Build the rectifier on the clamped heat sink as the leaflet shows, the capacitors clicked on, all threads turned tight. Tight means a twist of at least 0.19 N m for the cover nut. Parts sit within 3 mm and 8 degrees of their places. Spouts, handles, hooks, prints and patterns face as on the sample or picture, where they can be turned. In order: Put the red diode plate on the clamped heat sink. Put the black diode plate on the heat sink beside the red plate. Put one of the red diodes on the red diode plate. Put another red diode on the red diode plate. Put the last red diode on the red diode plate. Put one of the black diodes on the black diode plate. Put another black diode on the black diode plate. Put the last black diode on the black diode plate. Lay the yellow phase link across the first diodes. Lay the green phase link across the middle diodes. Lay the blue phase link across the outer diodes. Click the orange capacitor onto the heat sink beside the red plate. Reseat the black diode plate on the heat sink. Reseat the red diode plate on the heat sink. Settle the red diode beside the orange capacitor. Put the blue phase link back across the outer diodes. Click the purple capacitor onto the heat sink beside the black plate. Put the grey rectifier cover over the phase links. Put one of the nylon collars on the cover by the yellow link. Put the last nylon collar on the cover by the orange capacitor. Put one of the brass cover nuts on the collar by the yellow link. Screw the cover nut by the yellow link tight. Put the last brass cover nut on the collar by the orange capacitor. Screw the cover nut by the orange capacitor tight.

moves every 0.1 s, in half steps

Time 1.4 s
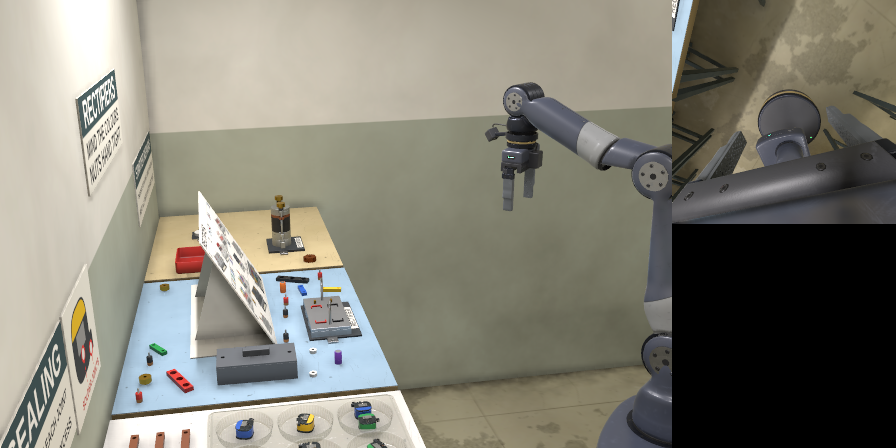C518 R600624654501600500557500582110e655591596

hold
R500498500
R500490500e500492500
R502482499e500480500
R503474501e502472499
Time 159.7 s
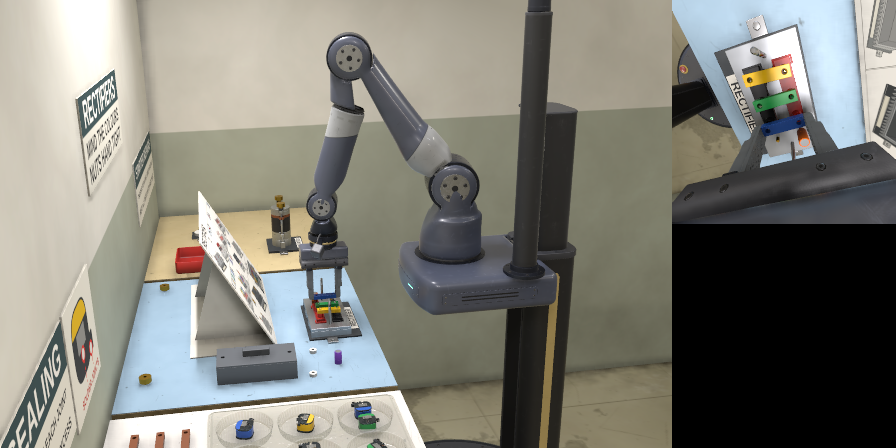C518 R490681661500600499401500483053e506539661

R501510502
R501510502
R500508500
hold
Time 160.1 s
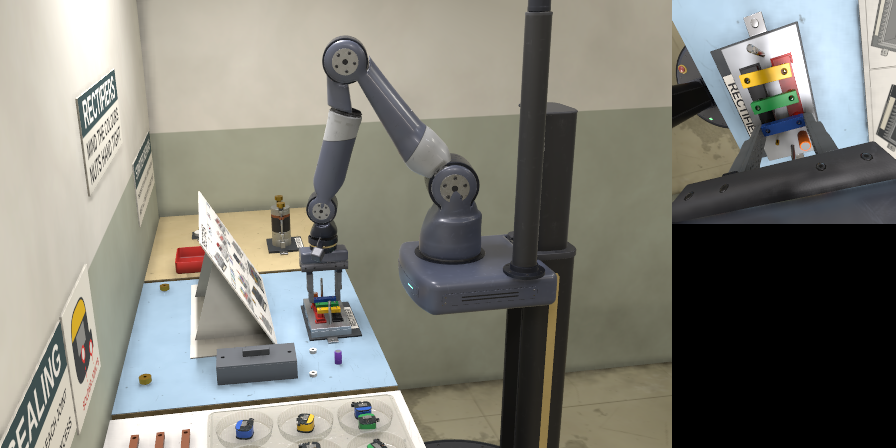C518 R490683661500600499401500483053e504541661

hold
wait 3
R501502502500500500510
R501502502500500500507
hold
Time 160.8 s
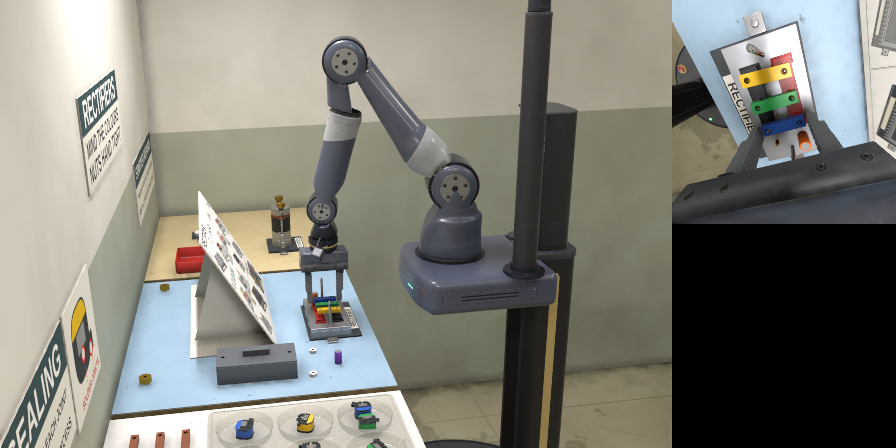C518 R490683661500600499401500483060e504541661

hold
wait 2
R500486500
R502474499
R505470489500504500500
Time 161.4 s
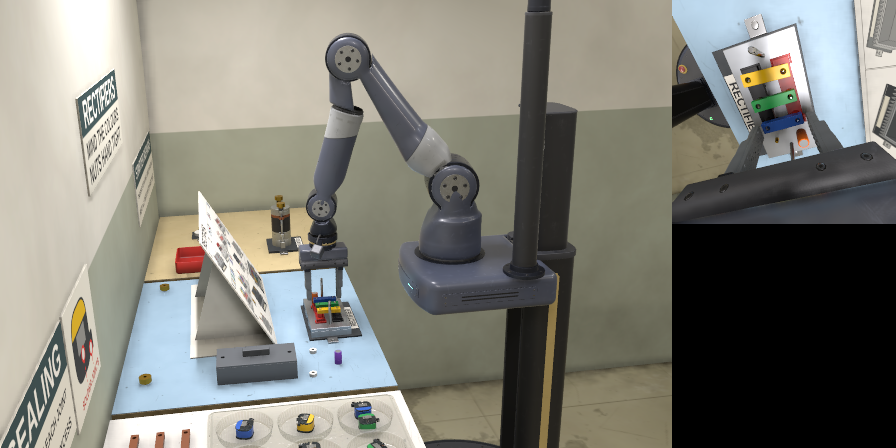C518 R489681661500600499401500483060e506539661

R505468475500510500496
R509466448500518500500
R514468424500528500496
R517478405498534501500
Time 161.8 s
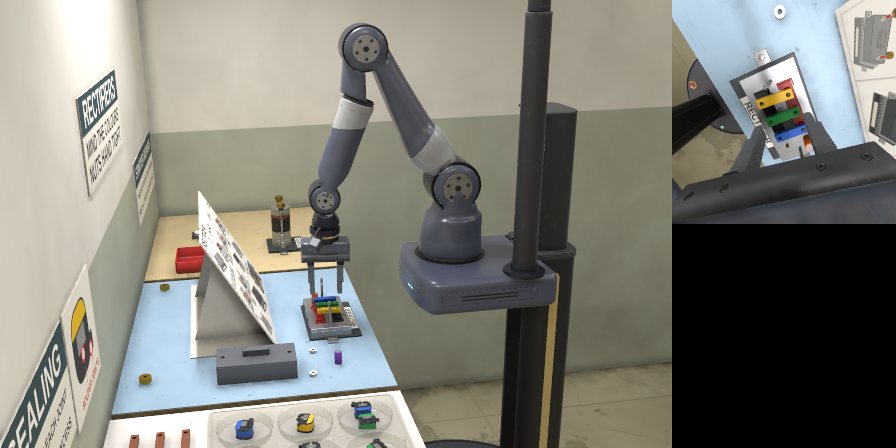C518 R491674650500600500400500497052e515533654

R517488398497534499496
R517506395499534498500
R514522395497534499496
R514534397497536499500
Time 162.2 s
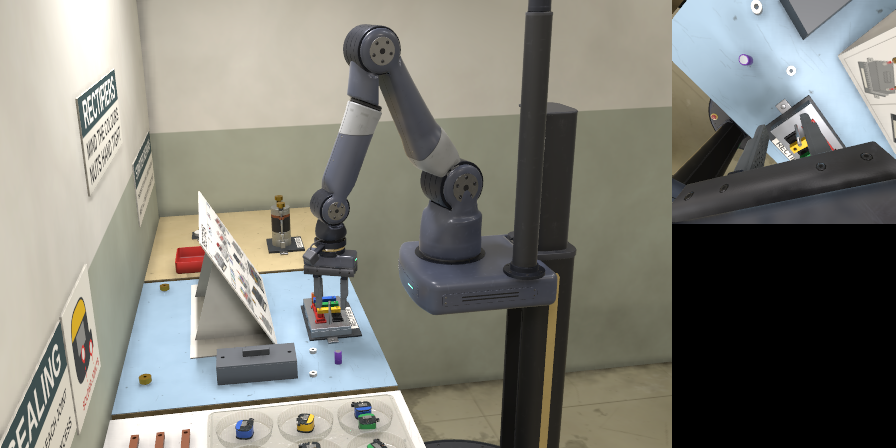C518 R494674627500600500403500523044e517535638

R514538402497536499496
R515538414497534499500
R514534426497530499496
R507528450499520498500
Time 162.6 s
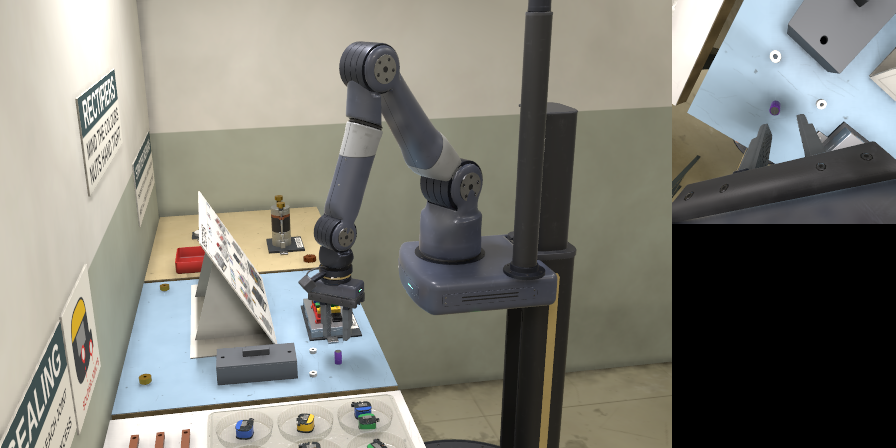C518 R497682608500600500412500547036e516542623

R503522476500510500500
R502512492498504501500
hold
hold
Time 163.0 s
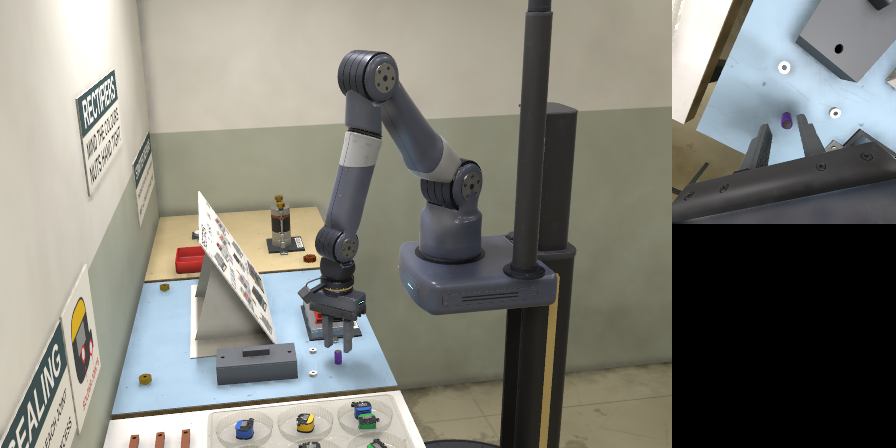C518 R498686604499600500414500551036e515545619

R502500503500500500497
R501500502500500500497
hold
hold
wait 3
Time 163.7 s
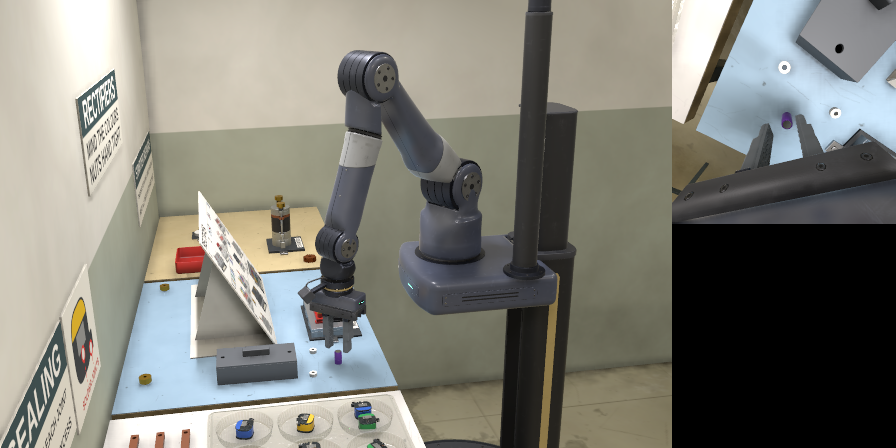C518 R498686604500600500414500551033e515545619

R500506507
R499512510
R500518507
R499522503
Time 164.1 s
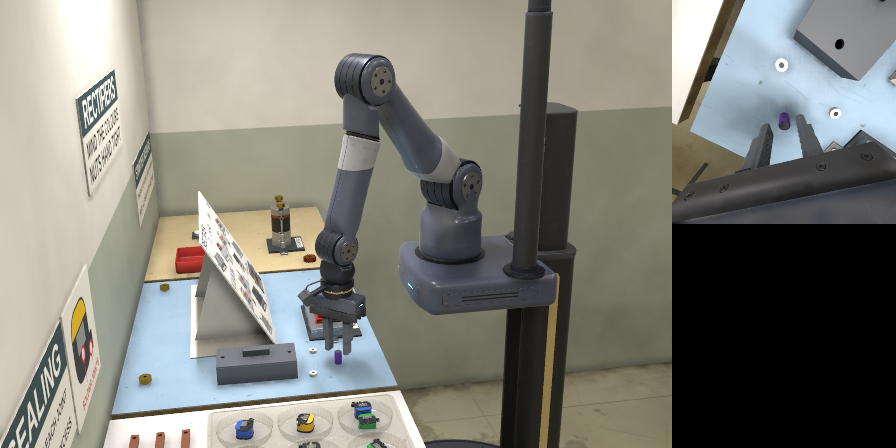C518 R498688605500600500414500551033e513547619

R501520502
R501514502
R501506502
R501502502
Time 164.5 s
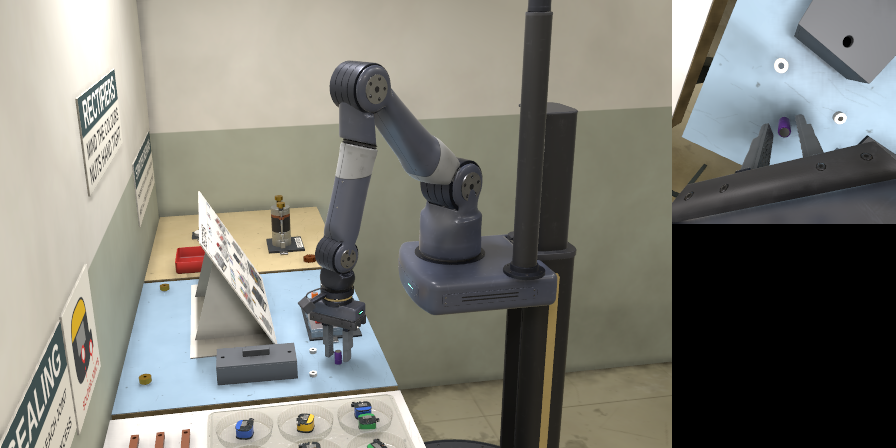C518 R498692605499600500414500551033e511550617

hold
R501498502500500500467
hold
hold
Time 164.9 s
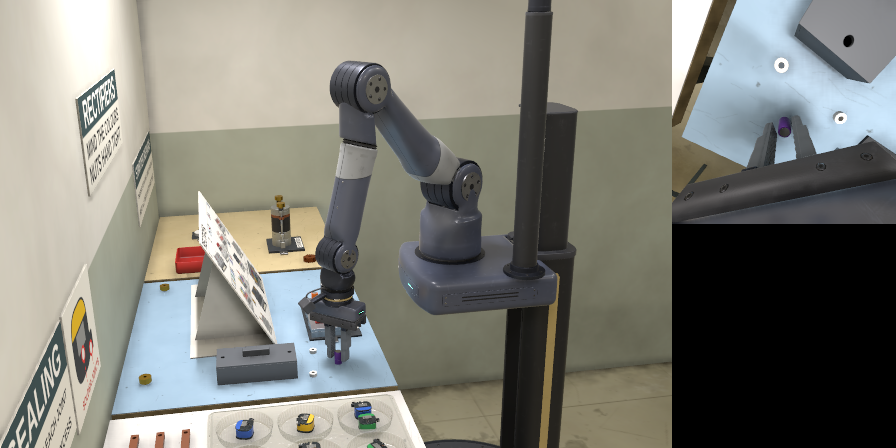C518 R498692605500600500414500551019e511550617

hold
hold
hold
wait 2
R501490504500502500500
